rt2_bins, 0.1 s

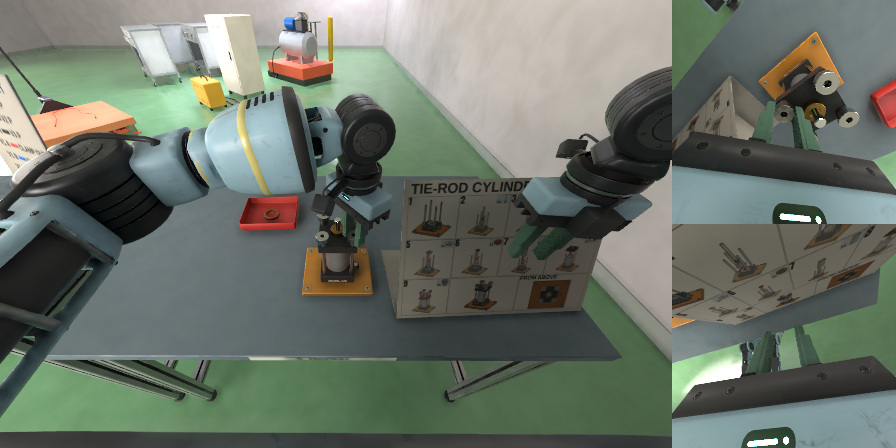R 417 -309 220, 1 1 -100, -9 -100 -1, 30. L 488 -33 175, 0 0 -100, 78 62 0, 25. Base. Head 0 45. Camera 191 0 504, 71 0 -71, 0 -100 0

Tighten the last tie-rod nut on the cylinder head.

0 128 128 128 128 128 128 185 128 128 128 128 128 84 214 128 128 128 128 128
